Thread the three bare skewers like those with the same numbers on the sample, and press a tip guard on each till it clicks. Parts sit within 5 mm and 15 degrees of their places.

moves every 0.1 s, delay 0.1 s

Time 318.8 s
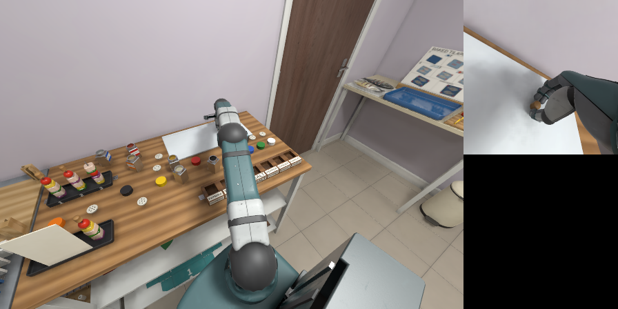C544 R475660472500600500485500599020t515529624i524564625m506565625e496590359 E458544

Rt500503500i500495500m500496500
Rt500503500i500495500m500496500
Rt500499500i500499500m500496500
Rm500495500
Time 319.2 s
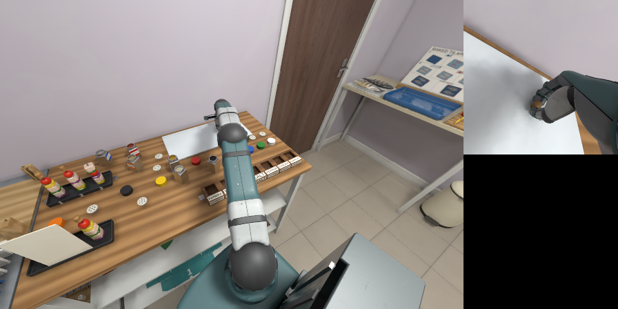C544 R475660472500600500485500599013t515532624i524559626m506560625e496590359 E458544

Rt500501500i500498500m501500500
Rt500507499i499496499m500500499
Rt500509498i499495499m500499499
R500499500t500505499i499497499m499499499
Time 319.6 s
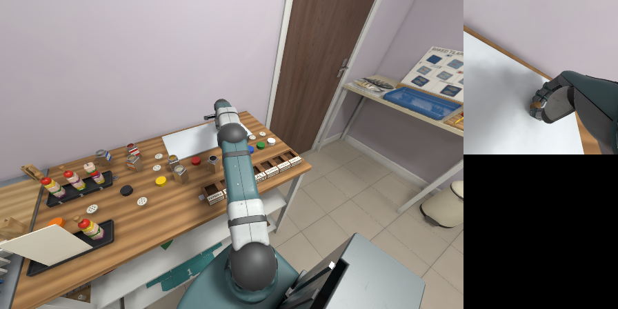C544 R475660472500600500485500599012t515531625i524557626m507558625e496590359 E458544

R500493500t501505499m500498499
R499487499t501506499i499496499
R491483493500498500500t501507498
R482482486500497500500i499496498
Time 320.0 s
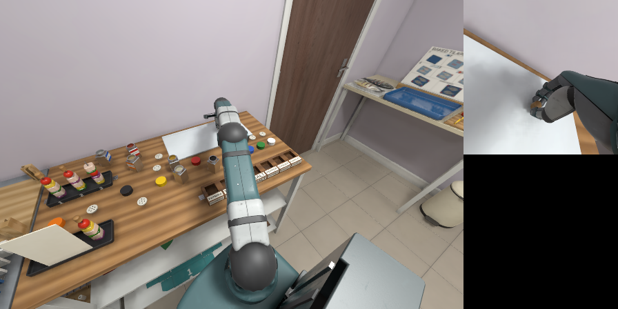C544 R475658472500600500485500599011t515532624i524557626m507558625e496588358 E458544

R470482477500495500500
R460485471500493500500i499495498m499497499
R456488468500492500500
R455490467499492500500t502507498
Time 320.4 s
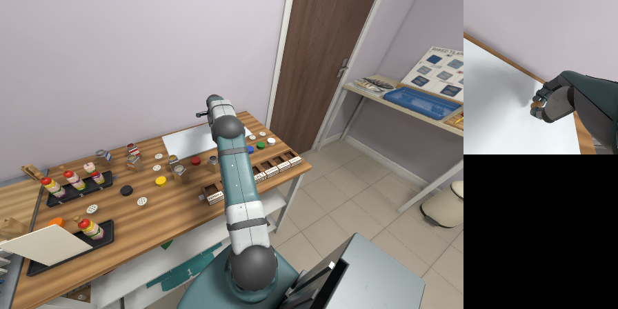C544 R461650462500600501476499597010t515532624i524557625m506558625e490574350 E458544

R455490467499492500500
R455490467499492500500t502508498
R454490467500492500500t501508498
R453490467500492500500
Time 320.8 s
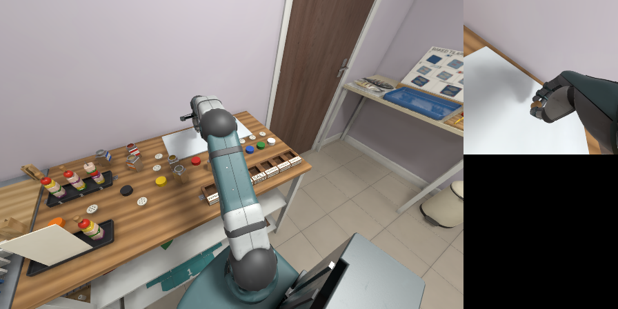C544 R445646450500600500466500594010t515533624i524557626m506558625e486568344 E458544

R453491467500491500500
R454491466499491500500
R454490466499491500500i499494498
R454490466500491500500
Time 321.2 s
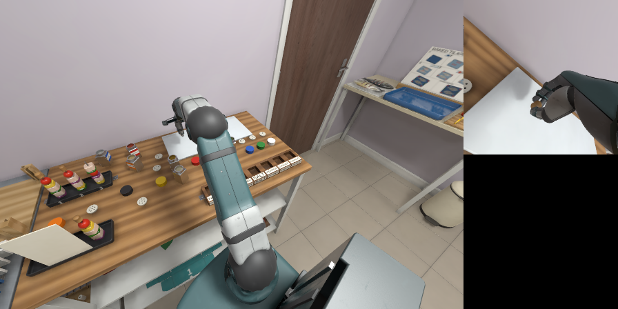C544 R423642434500600500453500588010t515533624i524557626m506558625e478562335 E458544

R454491467500491500500
R454490467500491500500t501508498
R454490467500491500500
R454490466499492500500
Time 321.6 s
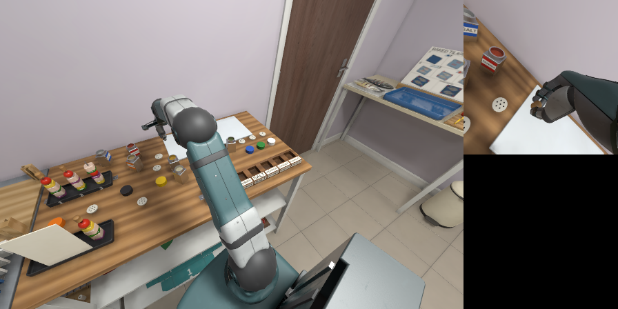C544 R406638422500600500443500582010t515533624i524557625m506558625e474560330 E458544

R454491466499492500500
R454491466500491500500
R454491466500491500500
R454490466500491501500
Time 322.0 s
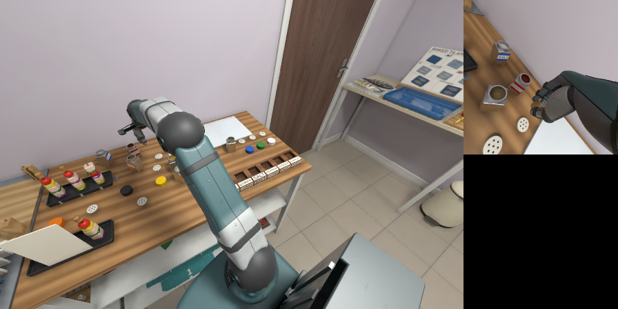C544 R385634406501600500431500573010t515533624i524557626m506558625e466561324 E458544

R454490466500491501500
R455490466500491500500
R457491468500492500500
R460492470500493501500
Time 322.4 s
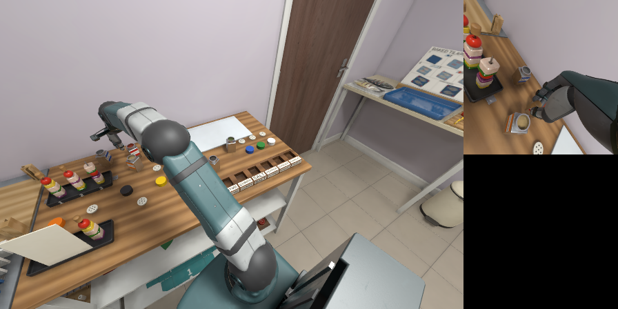C544 R369630393500600500423500564010t515533624i524557626m506558625e460563321 E458544

R465493474500494501500
R470493477500495500500
R475494481500496500500
R480496484500496500500
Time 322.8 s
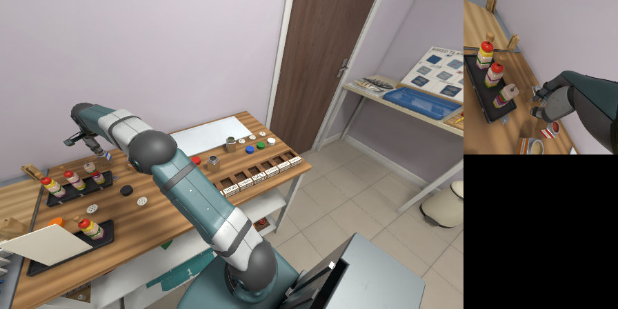C544 R354626382500600500418500557010t515533624i524557626m506558625e452569319 E458544

R485497488
R490498492500498500500
R494498496
hold
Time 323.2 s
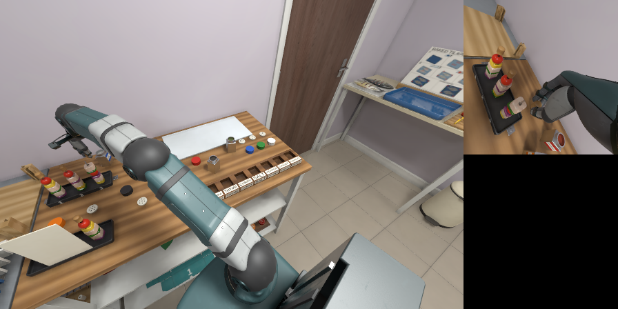C544 R347625377500600500415500553010t515533624i524557626m506558625e448572318 E458544

R499500499
hold
hold
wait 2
R497500496
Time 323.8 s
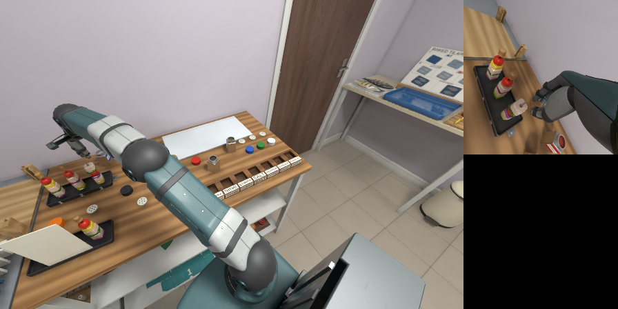C544 R346625377500600500415500553010t515533624i524557626m506558625e448573318 E458544

R495500492500499500500
R494501490500498500500
R495501491500498500500
R497502494
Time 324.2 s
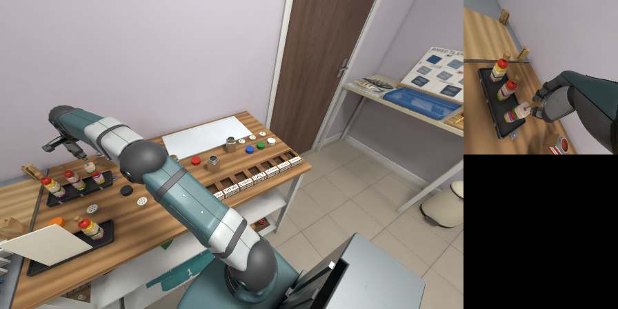C544 R344625373500600500414500551010t515533624i524557626m506558625e447573317 E458544

R499502497
R500502500
R500502500
R500503500
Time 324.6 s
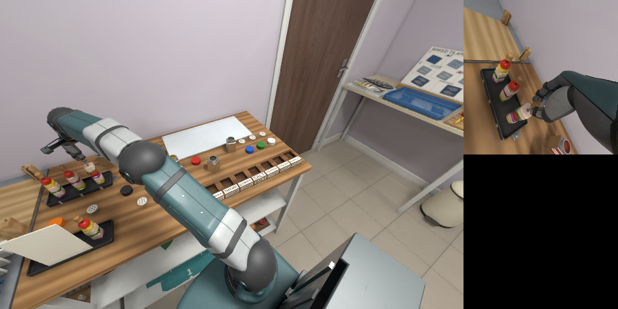C544 R344626372500600500414500551010t515533624i524557626m506558625e447573316 E458544

R500503499
R500504500
R500506500
R500506500
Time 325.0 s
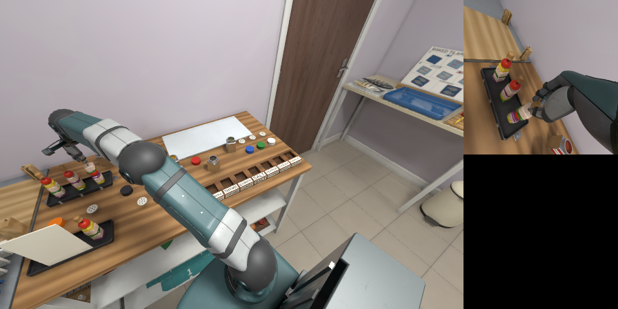C544 R344628372500600500414500551010t515533624i524557626m506558625e447573316 E458544

hold
hold
hold
Rt501504499i499497499m500499500
R500501500t501500500i500499500m500499500
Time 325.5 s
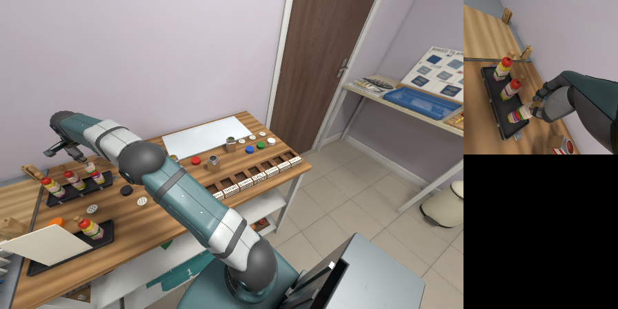C544 R344629372500600500414500551010t515533624i524557626m506558625e447573316 E458544

Rt500498500i500502500m500502500
Rt500496500i500504500m500504500
Rt500496500i500505500m500505500
Ri500505500m500505500
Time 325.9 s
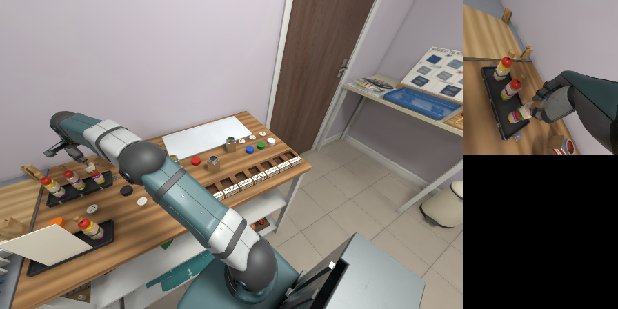C544 R344629372500600500414500551014t515530624i524559626m506560625e447573316 E458544

Rt500499500i500504500
hold
R501500501
Rm501501500
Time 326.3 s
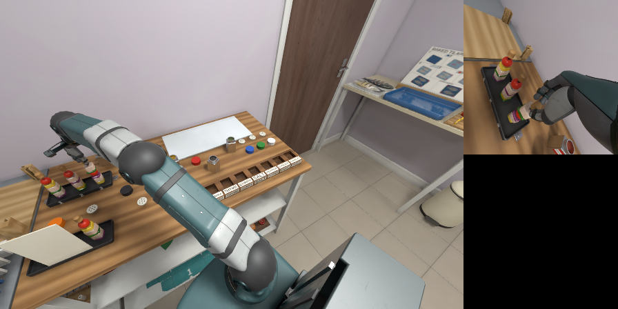C544 R344629372500600500414500551022t515528624i524565626m506564625e447573316 E458544

R500498501
R500492500
R500488500t500505500i500494499m500496500
R500486501
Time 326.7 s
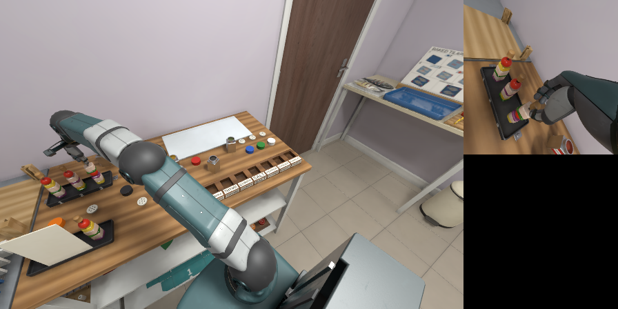C544 R344628372500600500414500551022t515528624i524565626m507565625e447573316 E458544

R499491501i500494500m500496500
Rt500504500i500496500m500496500
Rt500504500i500496500m500496500
Rt500504500i500495500m500496500
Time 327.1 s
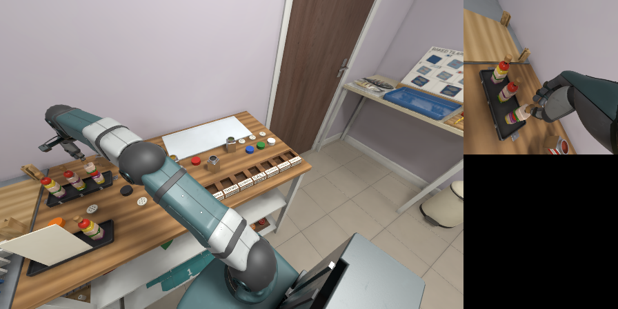C544 R343624373500600500414500551010t515534624i524558625m507560625e447574316 E458544

R500501500t500504500i500496500m500495500
Rt500504500i499495500m500495500
R500501500t500504500i499496500m500495500
Rt500504500m500496500
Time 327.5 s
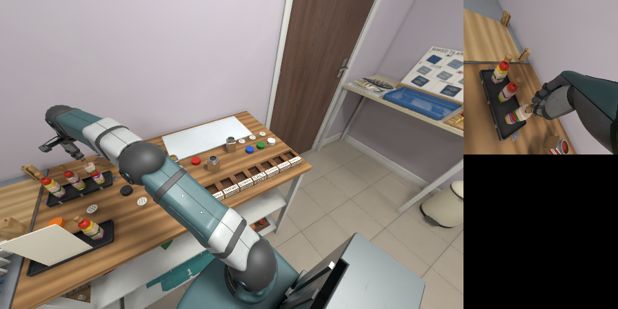C544 R343624373500600500414500551001t515538624i524553625m507555625e447574316 E458544

R500501500i500499500m500499500
Rt500504499i500497499m500498499
R500502500t501508497i499495498m499496498
R500503500t501509497i499495498m499495498
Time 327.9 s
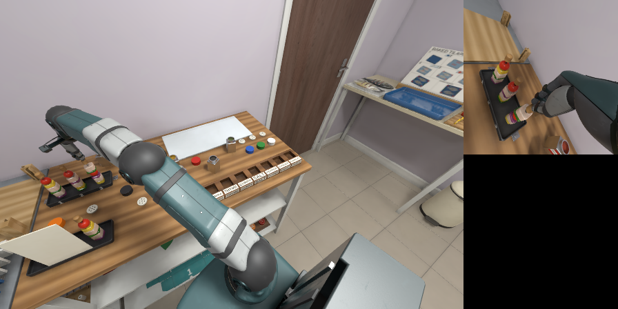C544 R343625373500600500414500551000t515541624i524551626m507552625e446574316 E458544

R500505500t500503499i499498499m500498499
R499508501m500499500
R498514502t501506498i499497499m500497499
R497520503t501508497i499495498
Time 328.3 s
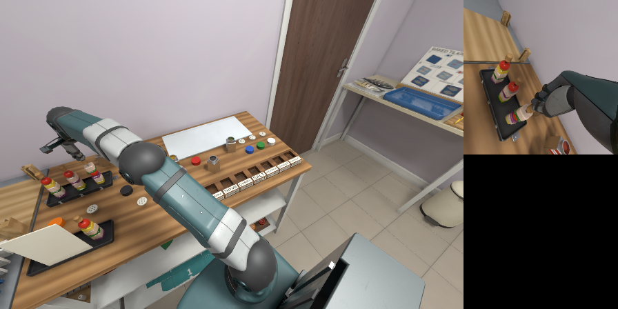C544 R343626373500600500414500551000t515542624i524550625m506550625e446574317 E458544

R496525504m500497499
R495531505i499496499
R494533505
R494534505
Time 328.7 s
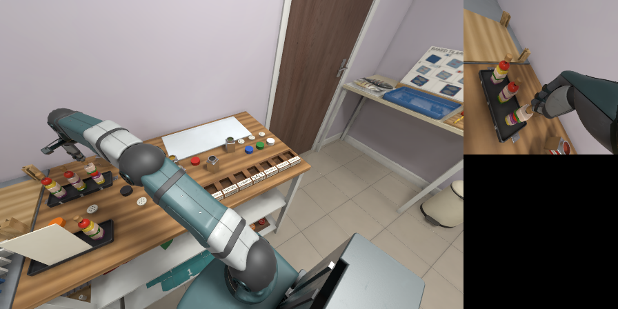C544 R341626374499600501414498551000t515540624i524549625m506549624e444576318 E458544

hold
hold
R496526503
R498518502t501509498i499498499m500499500
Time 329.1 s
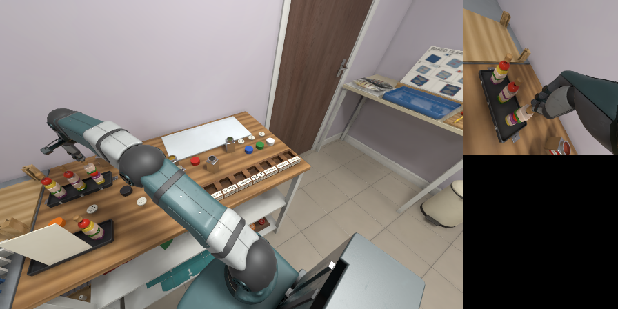C544 R341626374499600500414499551000t515540624i524548625m506548624e443577318 E458544

R500509501t501505499i500501500m500502500
R502501500t500499500i501508501m500506501
R501499500t500490500i501514501m501513501
R501497500t500493501i501507500m500508501
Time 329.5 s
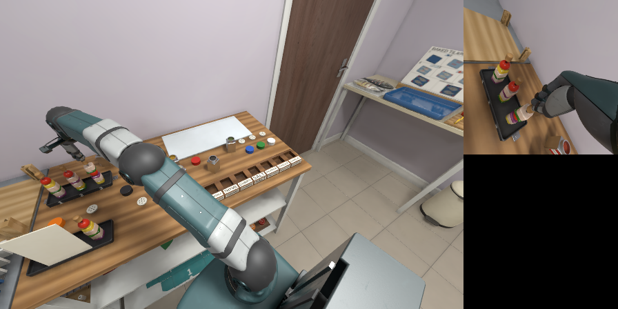C544 R343625372501600500414501551000t515541624i524553626m506552624e446574316 E458544

Rt500488501i500509500m500511501
Rt500493500
Rt500495500i499505500
R500500501
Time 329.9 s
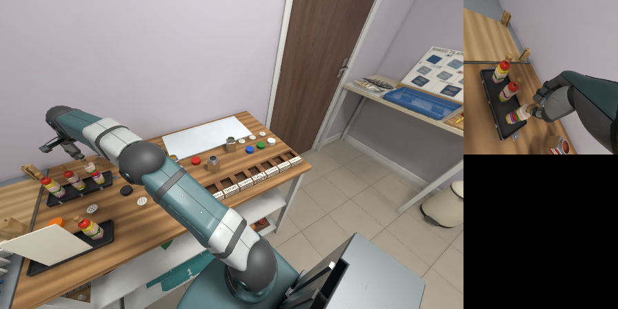C544 R343625372500600500414500551017t515530625i524563626m507563626e447574316 E458544

hold
R500501501
R501506500
R502511499
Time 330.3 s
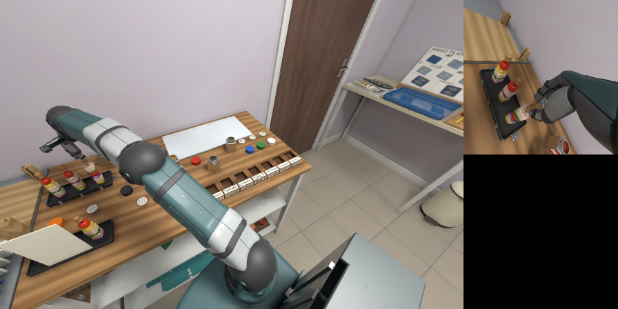C544 R343625373500600500414500551021t515529624i524565626m507565626e447574316 E458544

R502512499
R501511500
R500507500
hold
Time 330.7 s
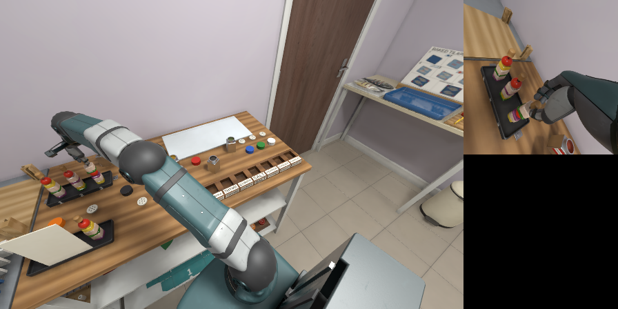C544 R344630372500600500414500551021t515529624i524565626m507565626e447573316 E458544

R499500499
Rt500506500i500494500m500494500
R500500500
Ri500494500m500494500
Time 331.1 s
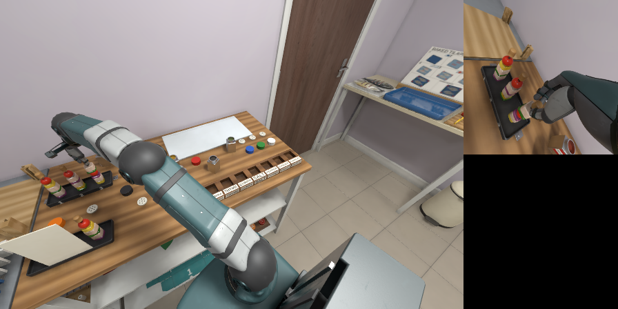C544 R344630372500600500414500551016t515531625i524562626m507562626e447573316 E458544

Rt500501500i500493500m500499500
Ri500493500m500499499
Rt500505499i499498499m500496499
Rt501508498i499499498m500495498
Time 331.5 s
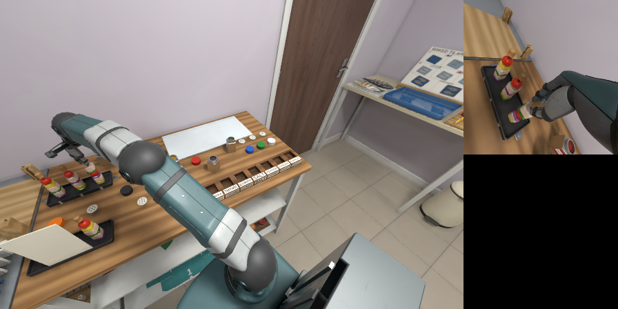C544 R344630372500600500414500551011t515532625i525557627m507561626e447573316 E458544

R501500501
R501499501i499498499
R501498501t500506498
R500496501
R500494501i500497499
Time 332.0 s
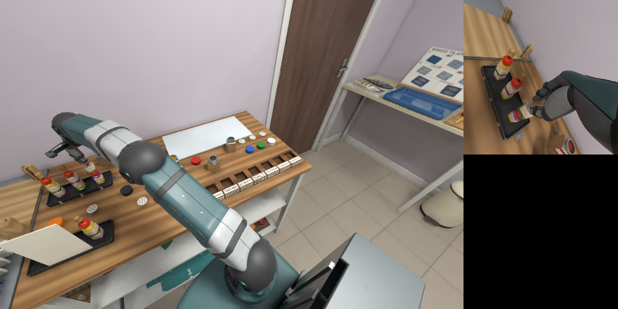C544 R344630372500600500414500551010t516534625i524558626m507560626e447573316 E458544

R501493500t500507498i500496499
R501494500t500509498
Rm499495498
hold
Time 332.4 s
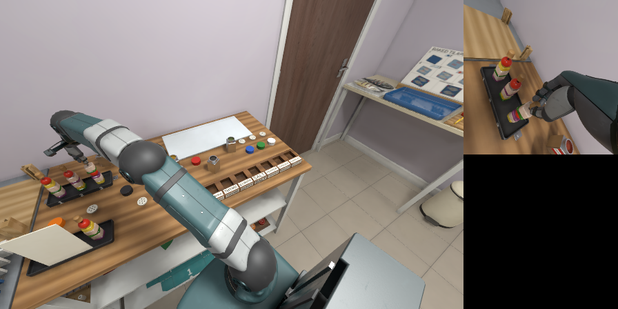C544 R344629372500600500414500551011t515533625i525558626m507560626e447573316 E458544

Rt500509497
R500499499t500507498i499497499m500497499
Rt500502500i500499500m500499500
Rt500499500i500501500m500501500
Rt500497500i500503500m500503500
Rt500495500i500505500m500505500
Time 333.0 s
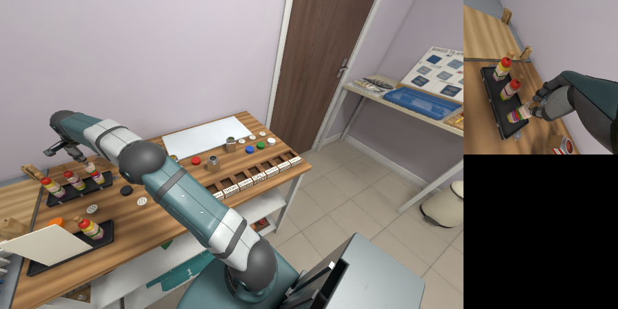C544 R344628372500600500414500551013t515532625i525560626m506561626e447573316 E458544

R500500500t500484499i499517499m500517499
Rt500483499i499519499m500518499
Rm500513499
Rt500494500i500506500
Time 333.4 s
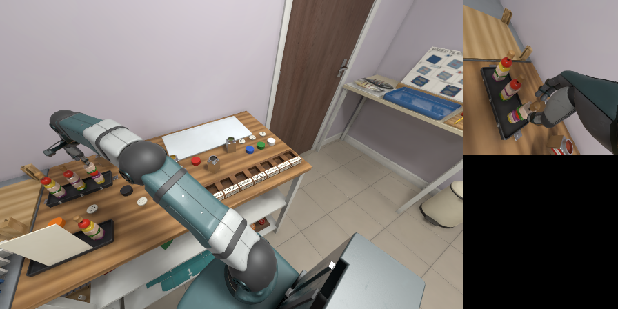C544 R344628372500600500414500551044t515517624i524576625m506577625e447573316 E458544

hold
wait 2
R501499501
R501493501
R501485500
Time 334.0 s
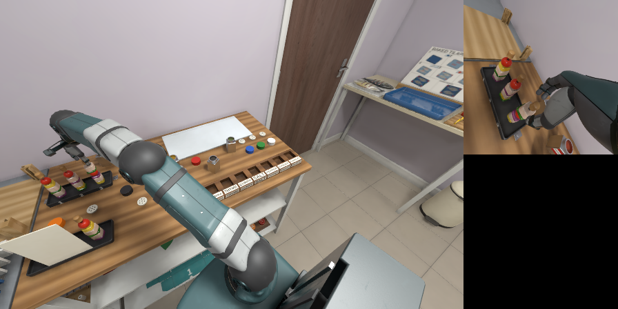C544 R344628372500600500414500551050t515514624i524579625m506579625e447573316 E458544

R505473497
R510463494
R514458492
R515461492
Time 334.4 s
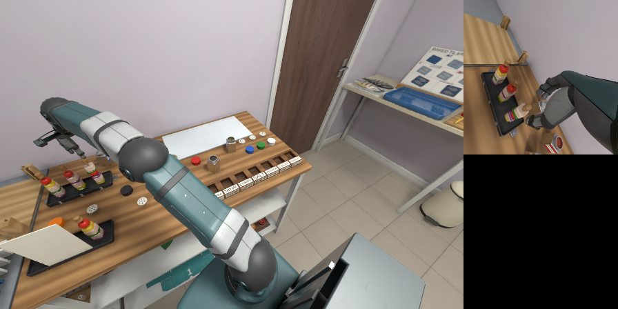C544 R347615371500600500414500551050t515514624i524579625m506579625e449570315 E458544

R512470493500500500500
R509478495
R504488497
R502495499
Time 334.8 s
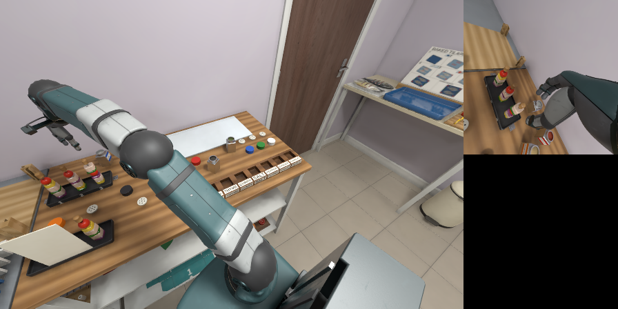C544 R351604368500600500414500551050t515514624i524579625m506579625e454563312 E458544

hold
R500499500
hold
hold
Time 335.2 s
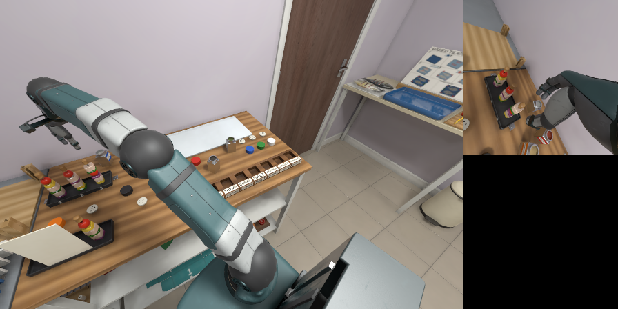C544 R351603368500600500414500551050t515514624i524579625m506579625e454562312 E458544

hold
hold
hold
hold
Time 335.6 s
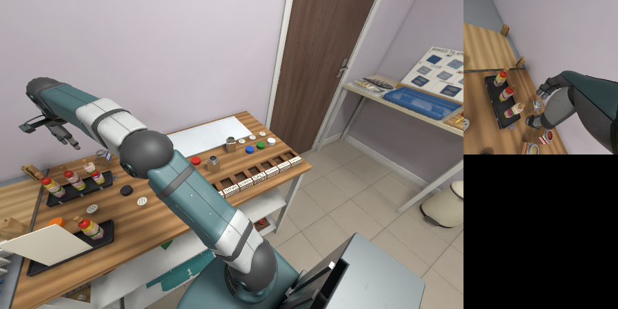C544 R351603368500600500414500551050t515514624i524579625m506579625e454563312 E458544

hold
hold
hold
hold
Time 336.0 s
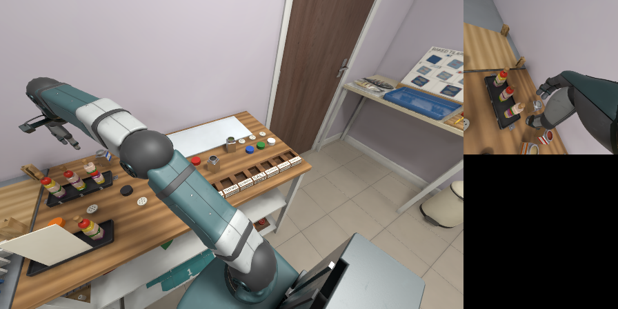C544 R351603368500600500414500551050t515514624i524579625m506579625e454563312 E458544

done
